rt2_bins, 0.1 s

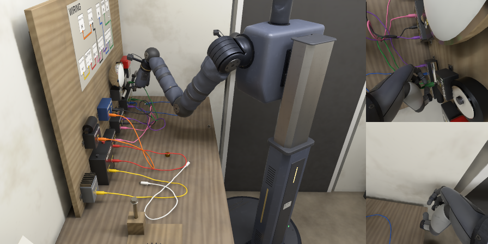R 525 -59 215, 22 49 -84, 75 -64 -18, 11, tips 17 28 107, 17 66 108, 6 43 74, -10 41 66, -21 39 59. L 637 370 171, 89 10 -45, 46 -27 85, 0, tips 18 -38 106, 18 -60 107, 7 -45 63, -10 -43 56, -22 -42 51. Base. Camera -734 886 781, 74 -45 -51, -51 -86 1

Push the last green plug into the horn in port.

0 128 128 128 128 128 128 225 128 128 128 128 128 128 128 128 128 128 128 128 128 128 128 128 129 128 128 128 128 255 128 128 128 128 128 128 128 128 128 128 128 128 128 128 128 128 128 128
